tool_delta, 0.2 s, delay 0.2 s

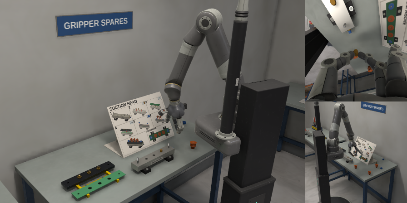R 172 799 1595, 17 97 17, -30 -11 95, 8, tips 0 -17 175, 30 105 172, 0 15 178, -30 105 172. Base. Camera 1799, 1 37 93, 100 -3 0

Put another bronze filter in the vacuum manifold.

R584457487496502477492t500509496i500504497m500486494r500504497 B500500500
